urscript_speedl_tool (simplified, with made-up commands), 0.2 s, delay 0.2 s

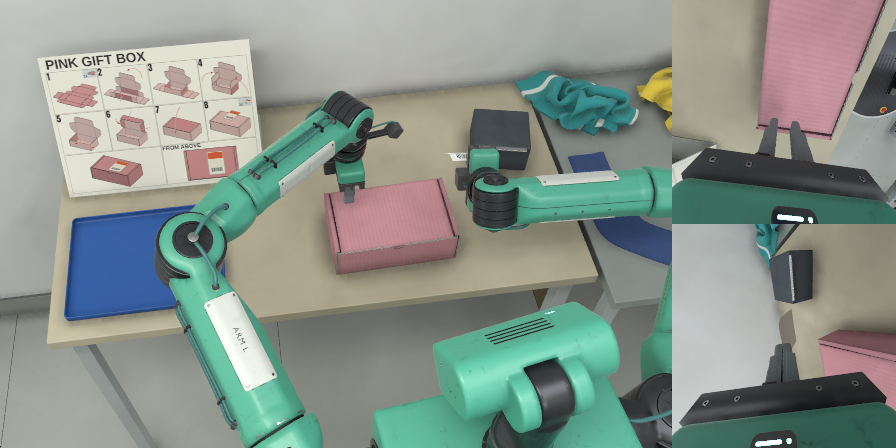R 242 1093 926, -2 50 86, 1 86 -50, 0. L 7 1154 901, 1 100 0, 15 0 -99, 19. Base. Camera 1286, -1 81 58, 100 1 0

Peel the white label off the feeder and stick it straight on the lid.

right: speedl(in_tool([-0.203, 0.086, -0.044, 0.01, -0.20, -0.16]), a=5)
right: rq_move(253)
left: speedl(in_tool([-0.002, -0.001, 0.001, 0.00, 0.00, 0.00]), a=5)
left: rq_move(212)
set_base([0.000, 0.000, 0.00])
